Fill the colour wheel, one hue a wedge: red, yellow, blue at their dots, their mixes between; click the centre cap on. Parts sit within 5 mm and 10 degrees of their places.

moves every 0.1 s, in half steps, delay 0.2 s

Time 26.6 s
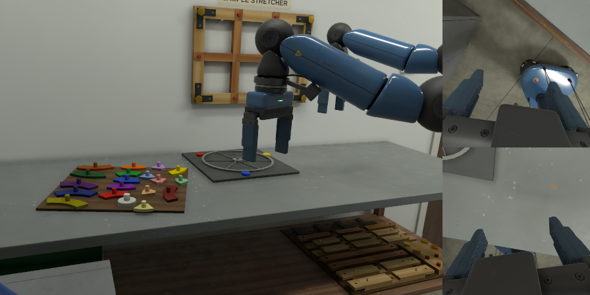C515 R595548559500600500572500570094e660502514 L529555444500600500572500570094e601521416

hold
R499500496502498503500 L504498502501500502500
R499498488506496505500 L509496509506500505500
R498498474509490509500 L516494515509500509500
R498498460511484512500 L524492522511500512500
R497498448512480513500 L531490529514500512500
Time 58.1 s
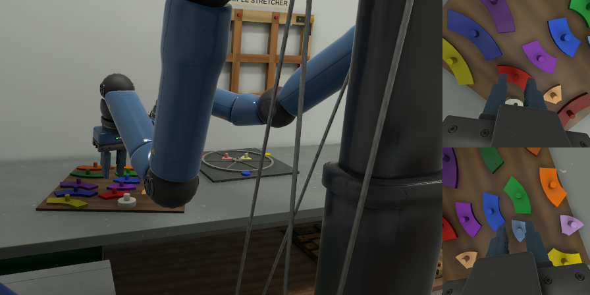C515 R451585528462592506516500599028e539534480 L436585492488598517581500558028e483563422

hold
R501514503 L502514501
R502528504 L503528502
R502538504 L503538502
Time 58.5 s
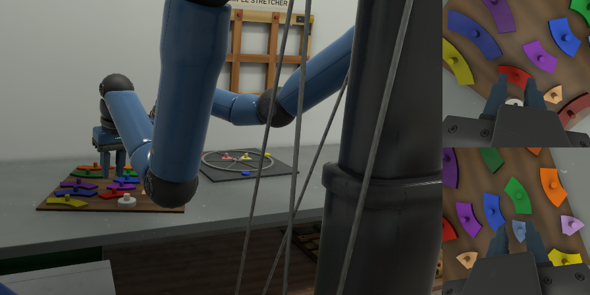C515 R451585529462592506516500599028e539534480 L436586492488598517581500558028e483563422

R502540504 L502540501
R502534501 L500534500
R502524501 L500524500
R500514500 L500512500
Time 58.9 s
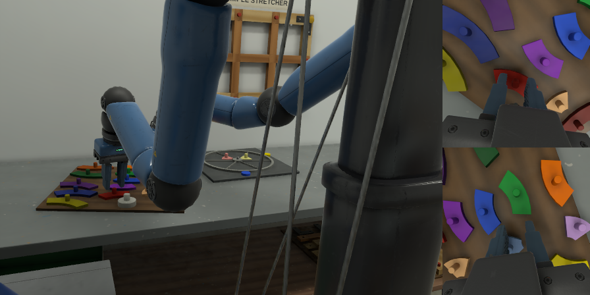C515 R451593529462592506516500599028e539534481 L437594492488598517581500558028e485564420

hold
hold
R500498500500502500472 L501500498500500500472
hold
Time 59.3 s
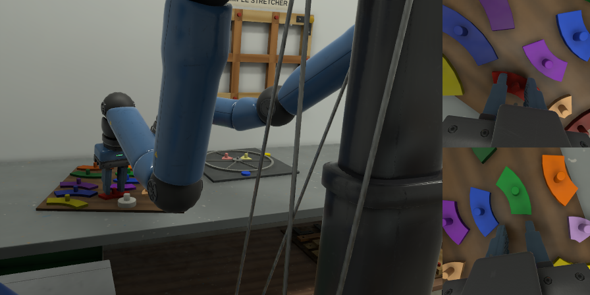C515 R451596529462592506516500599028e539534481 L437596492488598517581500558028e486564419

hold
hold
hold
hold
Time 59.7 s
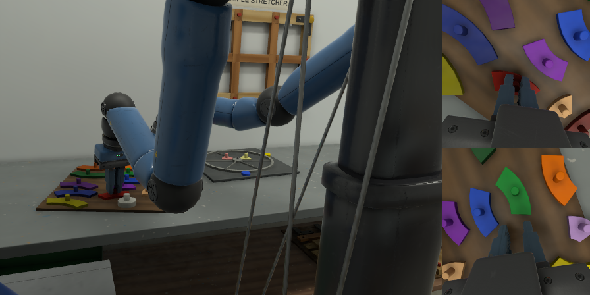C515 R451596529462592506517500599015e539534481 L437597492488598517581500558011e486564419

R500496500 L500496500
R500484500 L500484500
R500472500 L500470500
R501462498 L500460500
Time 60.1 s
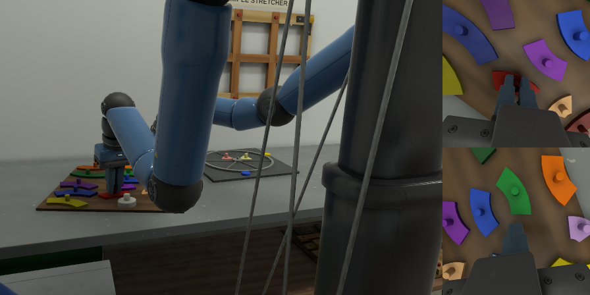C515 R451595529462592506517500599000e539534481 L437596492488598517581500558010e486564419

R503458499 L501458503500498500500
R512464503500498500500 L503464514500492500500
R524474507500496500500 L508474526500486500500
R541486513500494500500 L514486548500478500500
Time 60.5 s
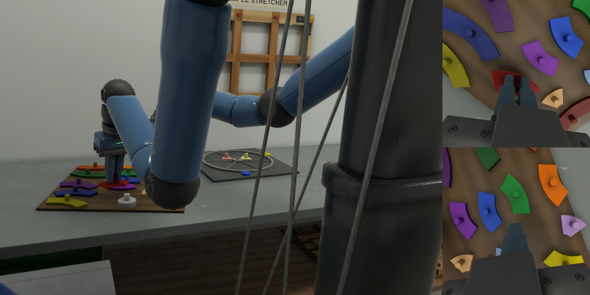C515 R451587530462592507517500599000e540535481 L437588493487598517581500559010e484563421

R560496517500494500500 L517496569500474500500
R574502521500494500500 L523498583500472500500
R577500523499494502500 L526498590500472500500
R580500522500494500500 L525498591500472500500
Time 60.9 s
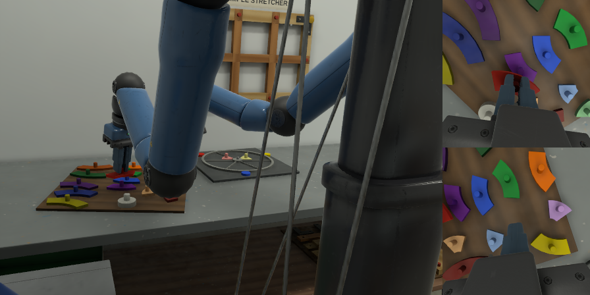C515 R464585533461592505512500599000e548542480 L441585507484598514567500574010e481560433

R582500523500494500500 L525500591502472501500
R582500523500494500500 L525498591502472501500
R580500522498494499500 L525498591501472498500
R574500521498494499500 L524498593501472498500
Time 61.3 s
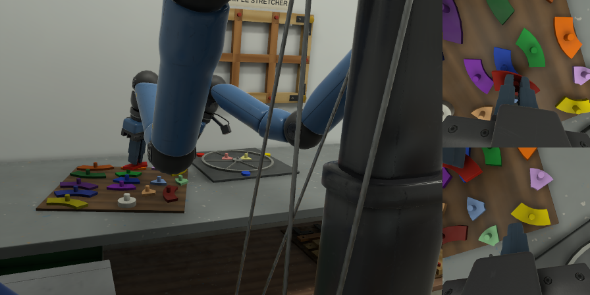C515 R480585538461592503508500600000e557547480 L446585525482598510552501585010e481554445

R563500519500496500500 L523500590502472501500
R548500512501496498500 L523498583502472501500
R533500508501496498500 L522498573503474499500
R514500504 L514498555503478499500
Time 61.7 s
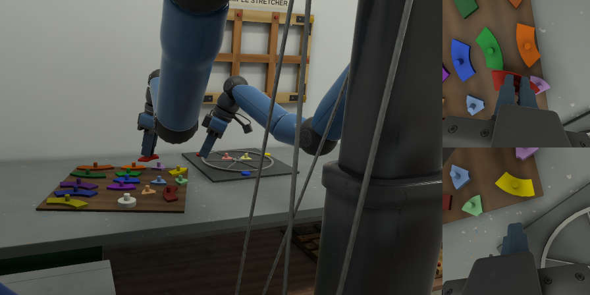C515 R495585542461592502505500600000e565551480 L451585545480598506532501595010e481543463

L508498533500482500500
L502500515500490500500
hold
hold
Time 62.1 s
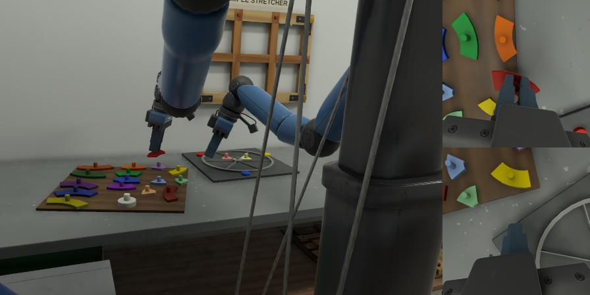C515 R498585543461592501503500600000e567552480 L454585556479598503517501599010e481529475

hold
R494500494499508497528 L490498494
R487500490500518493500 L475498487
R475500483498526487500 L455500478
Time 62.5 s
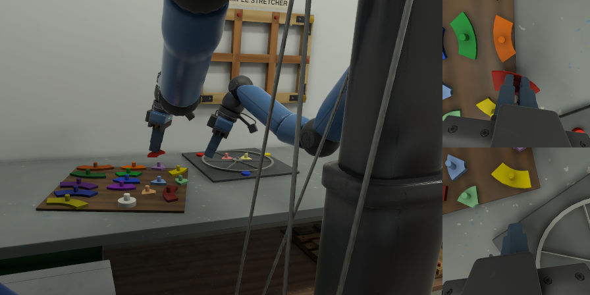C515 R497585542462592502505500600000e567552480 L453585555479598503517500599010e481529475

R463500476497530486500 L439500469
R456502469496534486500 L426500463
R450502466497534486500 L421500460
R449500465497534486500 L420498459
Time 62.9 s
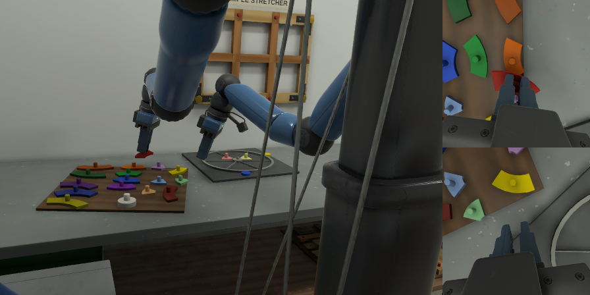C515 R491585538471595507524501597022e563551479 L443585550480598503517500599010e477532472

R451500464494534487500 L420498459
R452500463494532487500 L420500459
R450500463493532489500 L419500461
R450500463493534489500 L424498464
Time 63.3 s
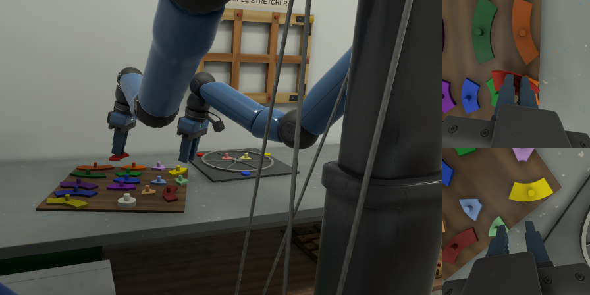C515 R479586530485598509551500586028e550545477 L423585540480598503517500599010e467535466

R451500464490534489500 L433498467
R454500464490532489500 L452498476
R458498468489532491500 L470498484
R472498476491528492500 L488498493
